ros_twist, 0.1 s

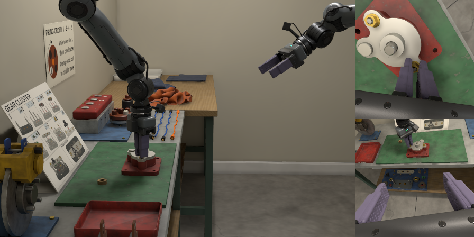R 408 -22 329, -19 81 -55, 98 22 -2, 94. L 283 387 80, 1 0 -100, -76 -65 -1, 12. Camera -1254 200 566, 97 5 -23, 5 -100 0

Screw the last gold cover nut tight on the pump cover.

right_twist: {linear: {x: 0.000, y: 0.001, z: 0.000}, angular: {x: 0.00, y: 0.00, z: 0.00}}
right_gripper: {position: 0.094}
left_twist: {linear: {x: -0.002, y: -0.002, z: -0.001}, angular: {x: -0.03, y: 0.02, z: -0.43}}
left_gripper: {position: 0.027}
